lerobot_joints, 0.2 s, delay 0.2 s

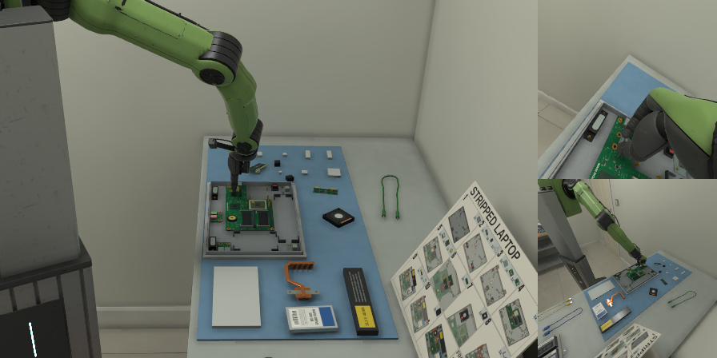R joints -49 57 64 12 81, 148 -596 52, 0 9 -100, 90 -44 -4, 2, tips 15 34 125, 16 58 126, 6 45 64, -10 42 57. Torso joints 886. Base. Camera -1280 117 978, 75 -43 -49, -48 -88 4
{"j1.pos": -49.2, "j2.pos": 57.2, "j3.pos": 64.5, "j4.pos": 12.0, "j5.pos": 80.9, "grip.pos": 3, "thumb_x.pos": 14.9, "thumb_y.pos": 34.0, "thumb_z.pos": 124.8, "index_x.pos": 15.7, "index_y.pos": 57.9, "index_z.pos": 126.0, "middle_x.pos": 6.4, "middle_y.pos": 45.0, "middle_z.pos": 64.3, "ring_x.pos": -9.8, "ring_y.pos": 42.1, "ring_z.pos": 57.0, "t1.pos": 886.0, "forward.pos": 0.0, "left.pos": 0.0, "turn_left.pos": 0.0}

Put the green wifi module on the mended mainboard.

{"j1.pos": -47.4, "j2.pos": 55.9, "j3.pos": 63.5, "j4.pos": 11.4, "j5.pos": 78.7, "grip.pos": 0, "thumb_x.pos": 16.0, "thumb_y.pos": 43.2, "thumb_z.pos": 122.1, "index_x.pos": 17.0, "index_y.pos": 49.8, "index_z.pos": 123.3, "middle_x.pos": 6.3, "middle_y.pos": 45.0, "middle_z.pos": 64.1, "ring_x.pos": -9.7, "ring_y.pos": 41.3, "ring_z.pos": 57.8, "t1.pos": 886.0, "forward.pos": 0.0, "left.pos": 0.0, "turn_left.pos": 0.0}
